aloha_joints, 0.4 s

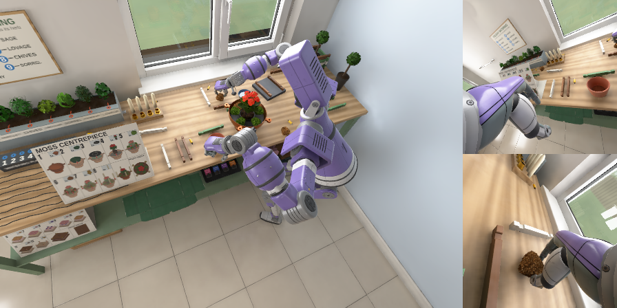R joints -46 136 55 93 53 -50 60, 631 -255 828, 3 -26 -96, 99 10 0, 20, tips 15 22 125, 15 70 126, 6 43 74, -10 40 66. L joints 53 105 11 112 106 -78 17, 421 370 1133, 0 1 -100, -99 15 0, 33, tips 15 -14 124, 15 -80 125, 7 -44 74, -10 -40 66. Torso joints 348. Base. Camera 255 849 1947, 11 -53 -84, -93 -35 9
[0.918, 1.835, 0.197, 1.956, 1.854, -1.357, 0.289, 0.34, 0.015, -0.014, 0.124, 0.015, -0.080, 0.125, 0.007, -0.044, 0.074, -0.010, -0.040, 0.066, -0.804, 2.375, 0.965, 1.627, 0.923, -0.870, 1.041, 0.21, 0.015, 0.022, 0.125, 0.015, 0.070, 0.126, 0.006, 0.043, 0.074, -0.010, 0.040, 0.066, 0.348, 0.000, 0.000, 0.000]

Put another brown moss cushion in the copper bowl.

[0.918, 1.835, 0.196, 1.956, 1.854, -1.357, 0.289, 0.34, 0.015, -0.014, 0.124, 0.015, -0.080, 0.125, 0.007, -0.044, 0.074, -0.010, -0.040, 0.065, -0.804, 2.375, 0.965, 1.628, 0.923, -0.870, 1.041, 0.04, 0.015, 0.030, 0.124, 0.016, 0.062, 0.125, 0.006, 0.043, 0.071, -0.010, 0.040, 0.063, 0.348, 0.000, 0.000, 0.000]
